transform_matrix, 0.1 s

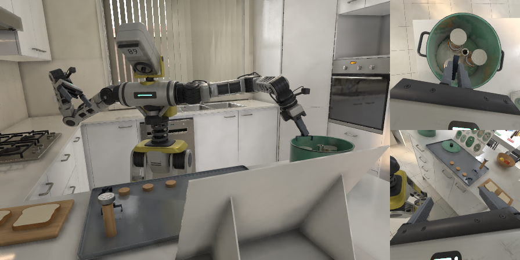R 260 -256 308, 33 76 -56, 91 -11 40, 110. L 223 711 174, -11 49 -87, 98 22 0, 13. Base. Camera 1267 540 430, -94 -24 -23, -24 97 -4
right matrix: -0.242 0.911 0.332 0.260 0.640 -0.107 0.761 -0.256 0.729 0.397 -0.557 0.308; gripper: 0.110
left matrix: -0.193 0.975 -0.106 0.223 0.844 0.220 0.489 0.711 0.500 0.004 -0.866 0.174; gripper: 0.013
base: 0.000 0.000 0.000

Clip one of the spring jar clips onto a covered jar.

right matrix: -0.242 0.911 0.332 0.260 0.640 -0.108 0.761 -0.256 0.729 0.397 -0.557 0.308
left matrix: -0.193 0.976 -0.104 0.223 0.844 0.219 0.490 0.713 0.501 0.007 -0.865 0.144; gripper: 0.000
